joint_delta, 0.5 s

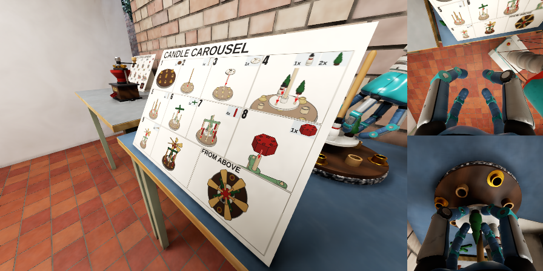R joints 105 65 -122 89 -50 46 84, 527 -312 865, 9 26 -96, -46 87 20, 33, tips 0 -23 123, 23 0 123, 0 23 123, -23 0 123. L joints 96 80 -51 130 -64 101 -13, 329 252 1096, 17 0 -99, 0 -100 0, 40, tips 0 27 123, 27 0 123, 0 -27 123, -27 0 123. Torso joints 383. Base. Head 8 27. Camera 168 13 1004, 88 13 -46, 14 -99 0

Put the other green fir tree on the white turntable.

R621602490607478577553506t500497500i504500500m500504500r496500500 L400528460368413436523499t500500501i499500500m500501500r501500500 B500500500
